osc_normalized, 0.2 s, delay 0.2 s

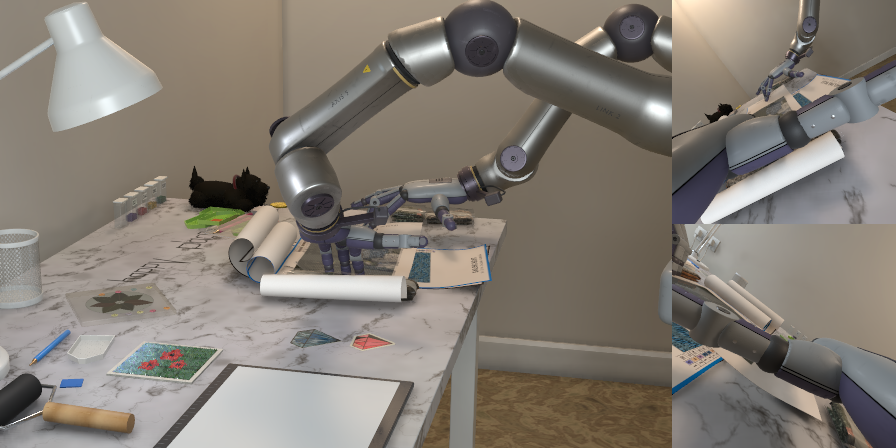R 640 167 725, 32 29 -90, 69 58 43, 99, tips 134 1 35, 29 116 137, 5 116 137, -21 151 116. L 453 485 752, 1 -18 -98, -64 76 -14, 106, tips 134 0 35, 28 -115 137, 5 -131 135, -18 -117 134. Camera -645 1591 1284, 69 -68 -26, -70 -71 0

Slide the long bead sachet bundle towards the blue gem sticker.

[0.000, 0.000, 0.000, 0.000, 0.000, 0.000, -0.84, 0.000, 0.000, 0.000, 0.000, 0.000, 0.000, 0.000, -0.004, 0.009, 0.000, 0.000, 0.000, -0.044, 0.078, -0.005, 0.001, 0.001, 0.012, -0.99, 0.000, 0.000, 0.000, 0.000, 0.000, 0.000, 0.000, 0.000, 0.000, 0.000, 0.000, 0.000]
